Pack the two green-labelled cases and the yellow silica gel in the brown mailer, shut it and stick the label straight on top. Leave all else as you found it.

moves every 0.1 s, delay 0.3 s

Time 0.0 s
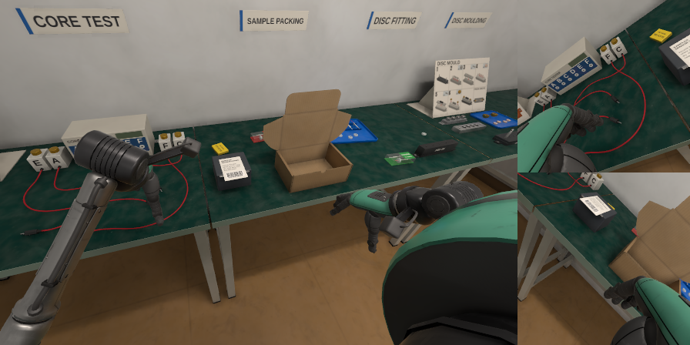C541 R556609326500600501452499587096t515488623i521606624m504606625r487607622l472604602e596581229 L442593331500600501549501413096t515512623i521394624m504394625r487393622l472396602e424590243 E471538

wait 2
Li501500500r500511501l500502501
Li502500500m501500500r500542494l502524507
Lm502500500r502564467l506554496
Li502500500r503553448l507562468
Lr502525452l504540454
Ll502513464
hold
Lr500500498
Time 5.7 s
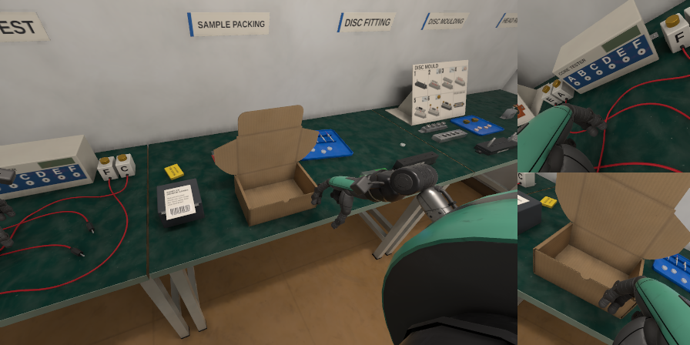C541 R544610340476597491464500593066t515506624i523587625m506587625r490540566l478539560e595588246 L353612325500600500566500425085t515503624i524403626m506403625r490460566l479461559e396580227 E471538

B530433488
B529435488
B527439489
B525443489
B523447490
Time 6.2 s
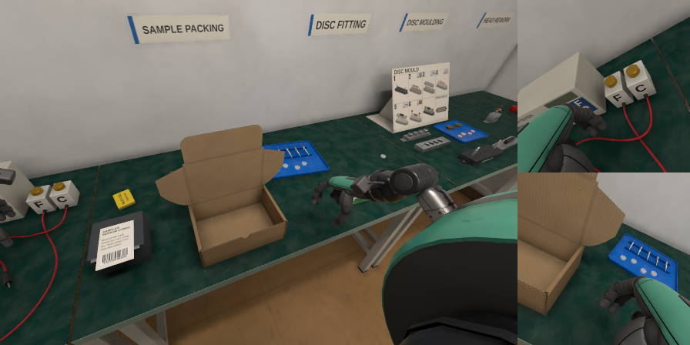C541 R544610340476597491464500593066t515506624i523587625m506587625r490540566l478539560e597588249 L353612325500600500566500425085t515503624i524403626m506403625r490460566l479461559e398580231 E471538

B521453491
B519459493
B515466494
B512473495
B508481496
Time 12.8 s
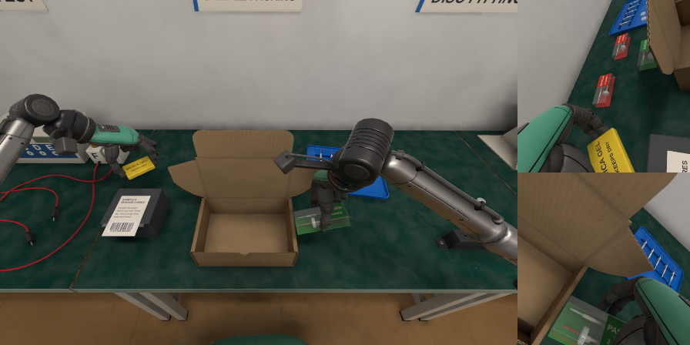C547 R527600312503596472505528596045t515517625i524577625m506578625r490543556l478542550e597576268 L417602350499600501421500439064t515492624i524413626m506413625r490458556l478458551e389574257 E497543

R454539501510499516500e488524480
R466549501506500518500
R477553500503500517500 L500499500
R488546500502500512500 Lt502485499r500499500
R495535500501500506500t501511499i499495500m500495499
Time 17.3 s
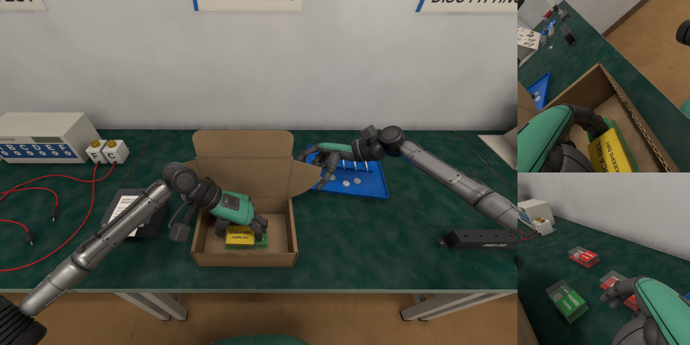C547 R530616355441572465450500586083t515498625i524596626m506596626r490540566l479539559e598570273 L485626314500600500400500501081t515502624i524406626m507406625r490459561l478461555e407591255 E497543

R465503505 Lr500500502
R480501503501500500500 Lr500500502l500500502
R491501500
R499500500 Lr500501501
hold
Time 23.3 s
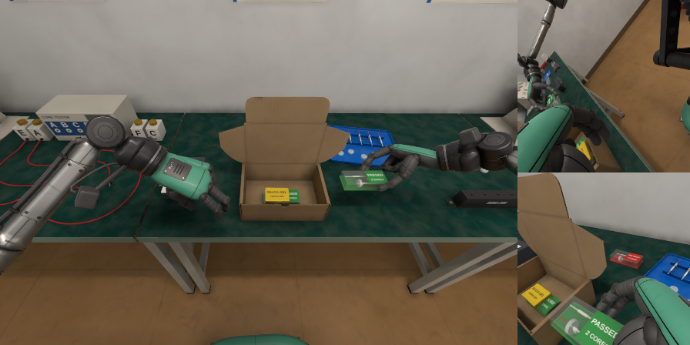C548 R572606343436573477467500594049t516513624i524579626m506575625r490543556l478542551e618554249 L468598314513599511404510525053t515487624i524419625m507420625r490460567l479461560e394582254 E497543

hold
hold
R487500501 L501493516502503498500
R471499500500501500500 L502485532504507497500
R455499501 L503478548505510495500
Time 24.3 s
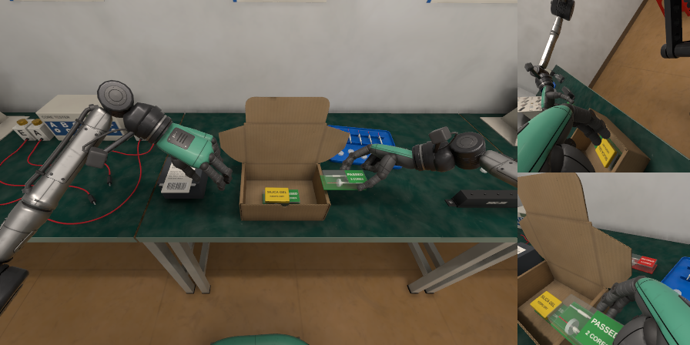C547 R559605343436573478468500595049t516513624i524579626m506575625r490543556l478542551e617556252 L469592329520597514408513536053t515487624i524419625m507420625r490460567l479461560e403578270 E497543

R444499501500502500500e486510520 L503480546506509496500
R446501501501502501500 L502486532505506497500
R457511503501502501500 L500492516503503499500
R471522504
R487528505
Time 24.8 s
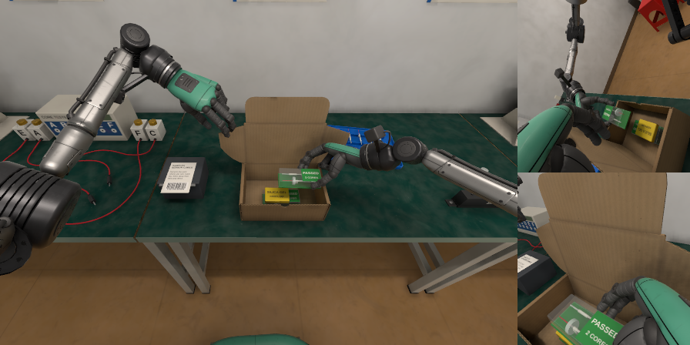C547 R527605344435573480471501596049t516513624i523579626m506575625r490543556l478542551e611562260 L472577361535592519420519557053t515487624i524419625m507420625r490460567l479461560e421558291 E497543

R497528504
R502524503
R501519501t500511499i500493499m500495498
R500511499t500504500i500498500m500498500
Rt500499500i500501500m500501500
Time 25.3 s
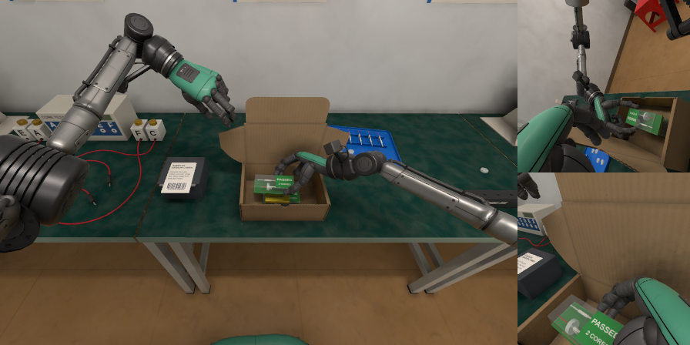C547 R514616347434573481473500596049t516513624i523579626m506575625r490543556l478542551e604570266 L472576365537591520422518560053t515487624i524419625m507420625r490460567l479461560e425553294 E497543

Rt500499500i500502500
Rt500498500i500502500m500502500
Rt500498500i500503500m500502500
Rt500495500i500505500m500507500r500499501l500499501
Rt500495500i500506500m500510500r500499502
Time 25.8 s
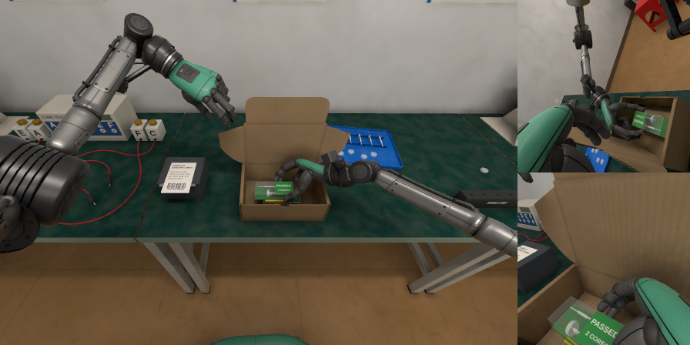C547 R515621347434573482473500596052t515512624i523581626m506576625r490543556l478542551e602572265 L472576365537591520422518560053t515487624i524419625m507420625r490460567l479461560e425553294 E497543

R500500500i500504500r500498506l501498505
Rr500499504l501499504
Rr500497505l501498504
Rr500498503l501498503
Rr500499503
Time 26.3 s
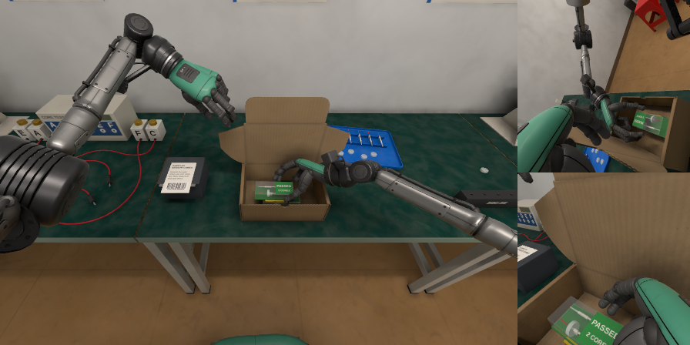C547 R515621347434573482473500596065t515507624i523587626m506586625r490542558l478540553e602572265 L472576365537591520422518560053t515487624i524419625m507420625r490460567l479461560e425553294 E497543

Rr500500502l500500502
hold
R500497500r500500502
R502484499504496499500r500501501l500501501
R506469498508491498500r500501501
R511459496514484497500r500501501
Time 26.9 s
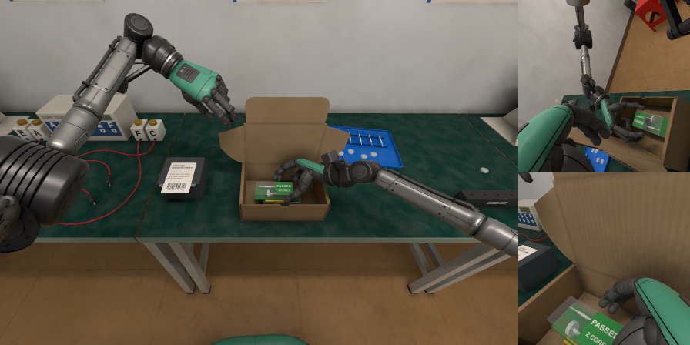C547 R515621347434573482473500596067t515506624i523587626m506587625r490539564l479538558e602572265 L472576365537591520422518560053t515487624i524419625m507420625r490460567l479461560e425553294 E497543

R515456493518478497500t500503500i501499500m500497500
R520455491521475497500t500505500i501497500m500495500
R524456489521474496500m500495500
R527458488521474496500t500504500i500496500m500496500
R530460488521474496500t500503500i500496500e511484495
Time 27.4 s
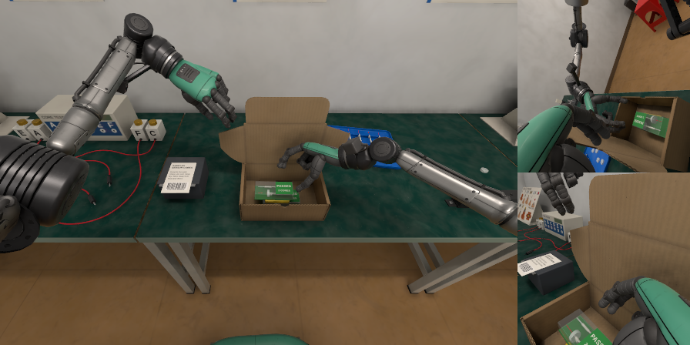C547 R520604345442580483450482585065t515507624i524587626m506586625r490540566l478539559e607567264 L472576365537591520422518560053t515487624i524419625m507420625r490460567l479461560e425553294 E497543

R532462490520474496500t500504500i499499500m500498500r500500499
R534464492520474496500t500501500i500499500m500499500r499500500
R533469497520474496500t500503500i500498500m500498500
R531475503520473496500t499500500i500498500m500501500
R527482512520473496500m500501500
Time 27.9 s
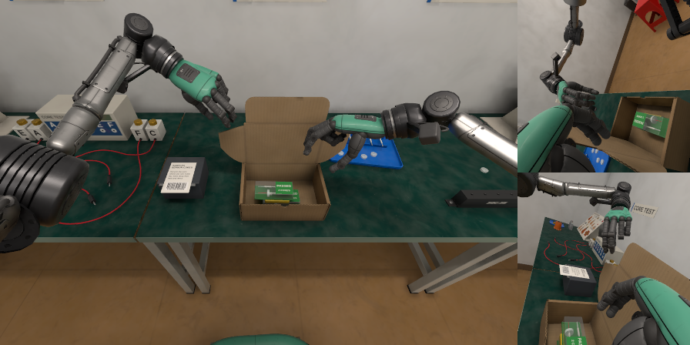C547 R533586340454588490420464549055t515512624i524582626m506581625r490540566l479539559e612560261 L472576365537591520422518560053t515487624i524419625m507420625r490460567l479461560e425553294 E497543

R525488520519474496500t500499500m500501500r501500500
R521495527519474496500
R518499533520474495500
R515503538520474495500
R513505539518476496500
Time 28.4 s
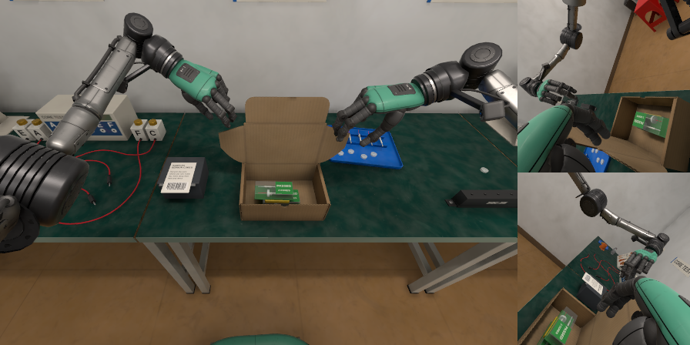C547 R550574345463593506408463489053t515513624i524581626m506581625r490540566l478539559e609558268 L472575365536591520422518560053t515487624i524419625m507420625r490460567l479461560e425553294 E497543

R509506532514481497500
R505505522510487497500
R503503511506493497500
hold
hold
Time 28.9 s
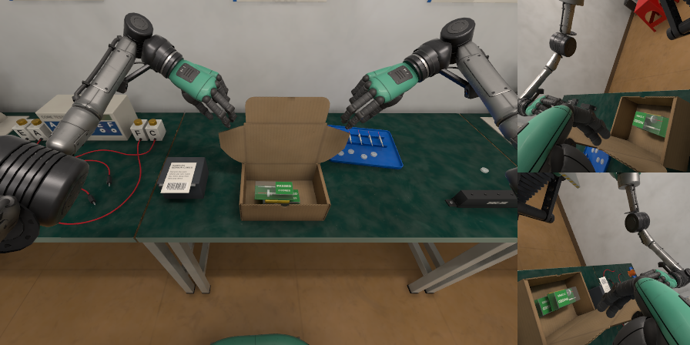C548 R557575362462591519419478445053t515513624i524581626m506581625r490540566l479539559e592552288 L472576365536591520422518560053t515487624i524419625m507420625r490460567l479461560e425553294 E497543

hold
R494507500 L503505500
R488515500500501500500 L506512501
R483521501 L512518501
R483522502 L515520502e506504500
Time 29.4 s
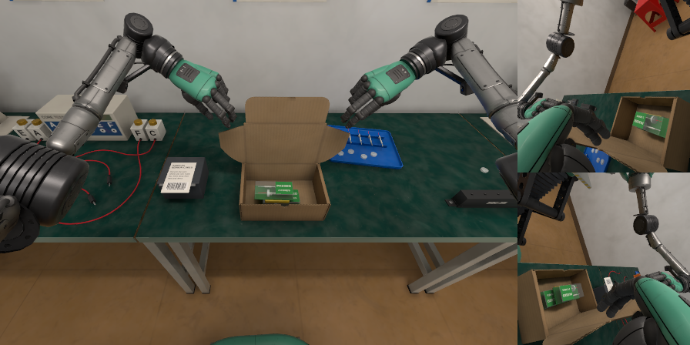C547 R557576364464591521421482441053t515513624i524581626m506581625r490540566l479539559e589549291 L472576365537591520422518560053t515487624i524419625m507420625r490460567l479461560e425553294 E497543

R485520502 L515519501e504502500
R488515501500502501500 L512515501500498499500e501504498
R492508497499509503500e513511487 L508508498500490497500
R495503494499518506500t500503500i500497500m500497500 L504503495500482494500t500497500i500503500m500502500
R499500491500523507500t500504500i500498500m500498500 L501500492500477493500t500495500i500502500r500500499
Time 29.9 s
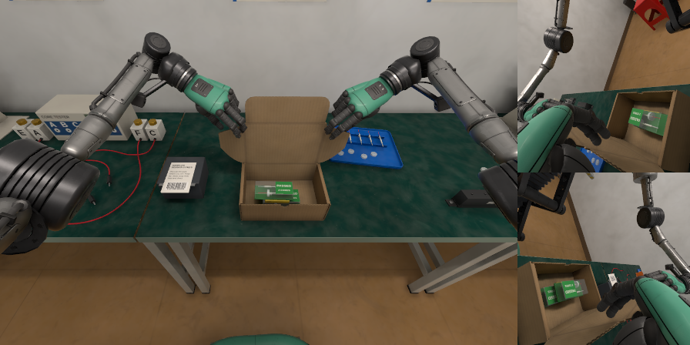C547 R549586365464591521421482442053t515513624i524581626m506581625r490540566l479539559e586554291 L478585366536591520422518560053t515487624i524419625m507420625r490460567l479461560e427555294 E497543

R500498491501524508500t500509499i500496499m500496499r500500498l500500498 L500499491501476492500t500498500i500502500
R501499490502525509500t501516498i499492499m500493499r500500497l501500497 L500500490502475492500t500499500
R500500489502525509500t502521496i499490498m500490498 L500500490503475491500t501492499i500505500m500505499r500500499l500500499
R498500489503525509500t502518496i499490499m499489498r500500497l501501497 L502500489503475491500t502484497i499508499m499509498r500500497l500500497
R495500489503523509500t502515497i500492499m499490498r500500497 L503501489503477491500t503479496i499511498m499511497
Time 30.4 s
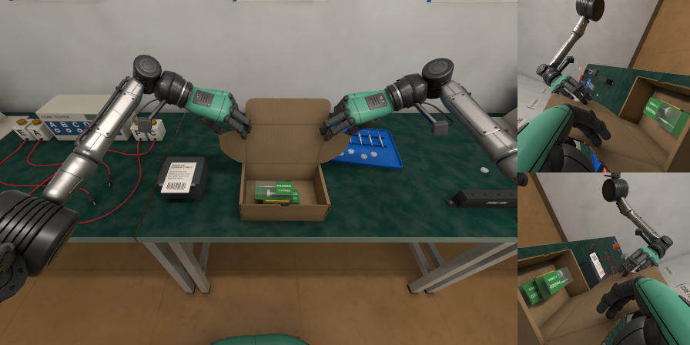C547 R547587363464587533408473470045t514518624i524577625m506578625r490540565l478539558e598562279 L480586363537587533409527531048t515484624i524421625m507421625r490460566l479461560e417569285 E497543

R495501489503517508500l500500498e518498468 L505502489503483492500t503481496i499510498m499510498r500500497l501500497
R495501490503510507500t503511498i500495500m499490498r500500497l500500498 L506502489503490493500i500507499m499510498r500500497l501499498
R494502491504505505500t503511497i500495499m500490498l500500498 L506502490503496495500t502489497i500505499m500510498l501499498
R493503491504502503500t503511497i500495499r499500497l500501498 L506503491504499497500t502490498i500504500m500509499r500500497l500500498
R493503492504499502500t503512496i500496499m500491498r499501498l500501498 L507503492504501498500t502490498i500504500m500508499l500500498
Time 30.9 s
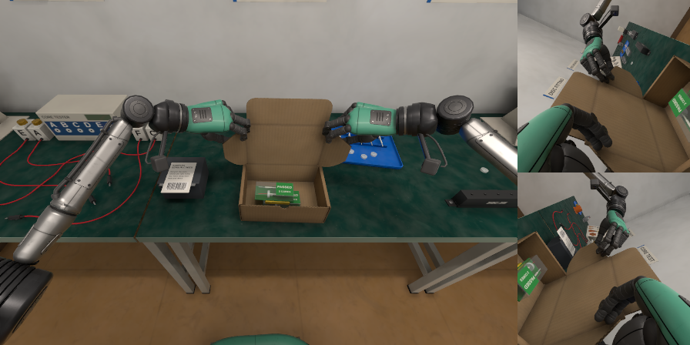C547 R546588358467580550408460503019t514533622i523564624m506570624r491540561l479540555e610566259 L481586359533580550408540498023t515469622i523433624m506428624r490460563l479461556e407583268 E497543

R493503493504498501500t503512497i500497500 L507503493504502499500t502490498i500504500r500499497l500500498
R493503495503497500500t502512497i500497500r500501499l500501499 L508503495503503500500t502490497i500505499m500506499l500499498
R493503496502497499500i500497500m500495499r500501499l500501499 L508503496502503501500t501491497i500504499m500505499r500499498l500499498
R493503498501497498500t501509497i500497499m500495499 L507503497501503502500t501491498i500504500m500505499r500499498
R493503498501496498500t501508497i500497499m500494499r500501499 L506503498500503502500m499505499l500499499
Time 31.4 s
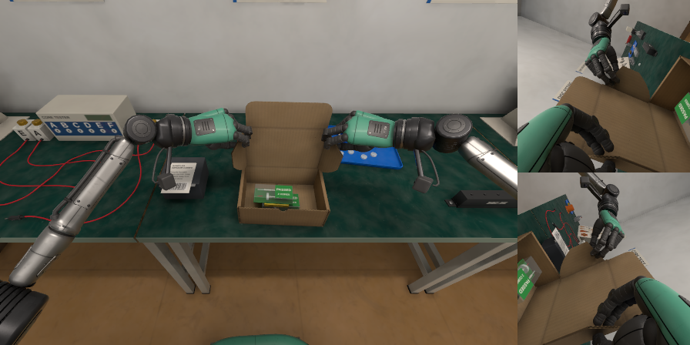C547 R543589354465575556410456501005t515539621i523558623m506562623r490541557l478541552e612567252 L484588355536575556410544500008t515461621i523440623m506438623r490460559l479460553e406587262 E497543

R495502499500496498500i499497499r500501499 L504502500500503502500i500503500m499505499r499499499l500499499
R497502500500497498500t502508497i499496499 L502502500500503502500t501493498i499504499m500507498r499499499
Rt502509497i499495499r500501499 L501502501i499505499m500507498
R498502500m499496499 Lt501492498r500499499
Li500505498
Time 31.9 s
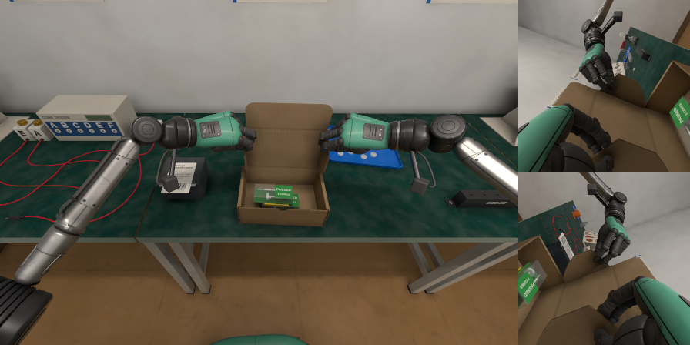C547 R541590353464575555409459496000t515543621i523556623m507558623r490542556l478542551e611568253 L487589354537575555409541505000t515457621i523443623m506441623r490458556l478458551e407587263 E497543

Ri499494498 Lt501491497i499506498m500506498
Rt502510497m500496499 Lm500507498r500499500
R498503499501499500500 L500503500502501500500
R498504496504499499500 L500505496505501501500t500491497i499507498
R498507490509498498500 L499508491509502502500
R498511484514497496500 L499512485514504503500
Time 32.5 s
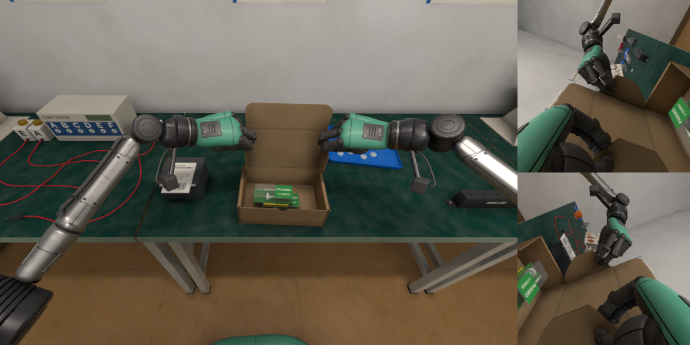C547 R541590353464575555409460495000t514543621i522556624m506558624r490543556l478542551e611568254 L487589354537575555409540507000t515457621i523444624m506442624r490457556l478458551e408586263 E497543

R498515480518497495500t501510496i499493497 L499517481518505503500
R497518478521497495500e504506469 L499521480521505504500
R497522478523496495500 L499524480523506504500
R497525479524496495500 L499527482524506505500
R498526482523496494500 L499529485524506505500
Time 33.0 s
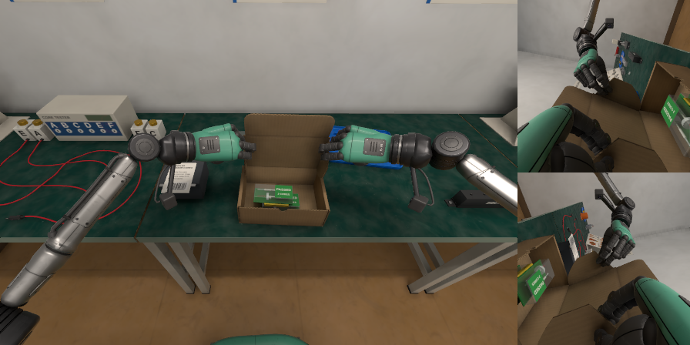C547 R540592348465565568407466486000t514543621i522556624m506557624r490543556l478542551e613568245 L487591348538565566408535518000t515457622i523444624m507443624r490457556l478458551e404589255 E497543

R499526485522496494500 L499529488523506504500
R498524489520497495500 L499526491520506504500
R498521492516497496500 L500522494517505503500i499508496m499504498
R498515495511498497500 L500516497512503502500
R498509498507498498500t501509496m500498499 L501511499507502501500t500492497
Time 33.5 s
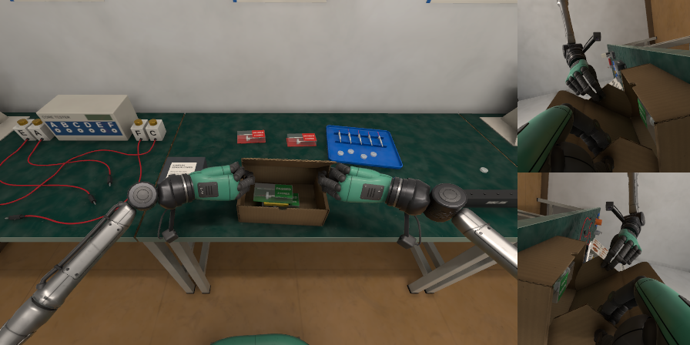C547 R540601338466537586406484470000t514543621i522556624m506557624r490543556l478542551e608579228 L486602339542536583409517538000t515457622i523444625m506444624r490457556l478458551e403594239 E497543

R498505500t501504499i500497499m500499500 Lt500496499i500504499m500501500
Rt500499500i500501500m500501500 Lt500501500i500500501m501500500
Li500499500m501499500
Rt500499500i500502500m500502500 Lt500502500i499498500m500498500
Rt500499500i500502500m500502500 L500501502500500501500t500502500i500498500m500497500
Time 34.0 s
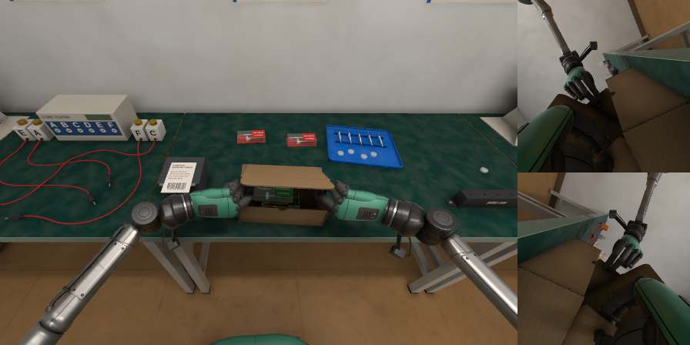C547 R540607335465522591406494465000t514542621i522556624m506557624r490543556l478542551e600586221 L486608337545521587411507545000t515457622i523443624m506444624r490457556l478458551e406597232 E497543

Li500498500
Ri500499500 Lt501500500
R500501500t501502499 L500500500
R500497494499500501500t502502499e505495495 L500496493499500499500
R500490485497501502500 L498489484497500498500t502499499
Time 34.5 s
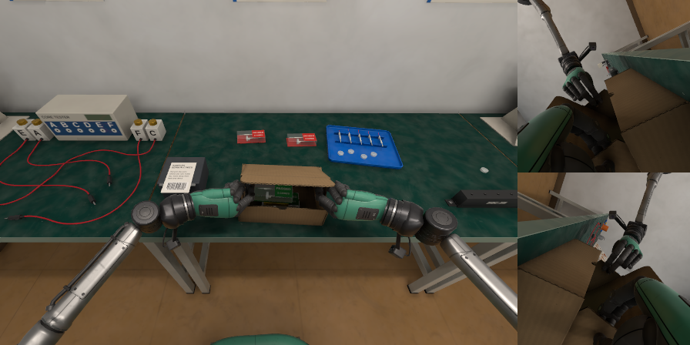C547 R539607335464522591407494465005t513539622i522559624m506559624r490543556l478542551e600586221 L486608337545522587411506545005t514461622i523441625m506442624r490457556l478458551e406597233 E497543

R508486478494501503500t502503499 L493480479493499500500t501500499i500498500m500498500
R518486476491501505500t502496502i501503502m500502502r500498505l500498504 L487473477488499504500t501500499
R531491485486501506500t501492503i501504501m500498501r500497511l501497509 L481466483483499508500t500502500i500498500m500498500r500501501l500501501
R540496499481502506500m500497501r500498510e518478502 L477463490479499511500t500505502i500498501m500498501r500500503
R536498520477501505500m500495500e525475528 L479460498477495509500t500506502i501498500m500497501r500502506l501502505
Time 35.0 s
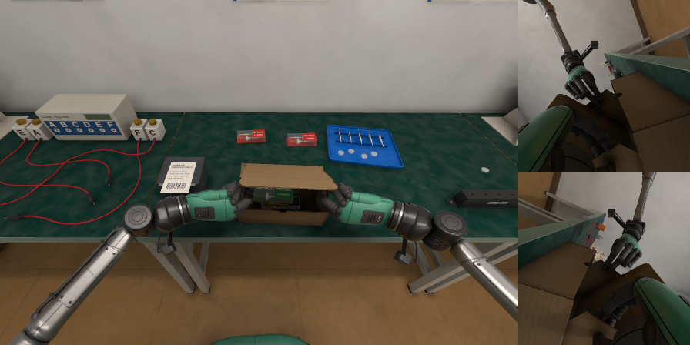C548 R540604330465525590406490466004t514540621i522558624m506559624r490543556l478542551e603583216 L485604331545526586411509544007t515462622i523440625m506440624r490457556l478458551e402595229 E497543

R524498538475499503500m500495500e527474553 L485458504477491503500t500506502r500501504l501501503
R513496547476498501500m500495500e520478565 L493461508480488496500i501499500r500502506l501501506
R508496546477499500500m500495500e505491561 L501468510484486490500r500501505
R503497545478499499500t500505499i500498500m500499499r500500499e488508558 L505473510488484487500r500502503l500501504
R496499546478499500500t500501500i501500500m501500500r499500500e473520561 L508474510490483486500t500501500r500500502l500500502
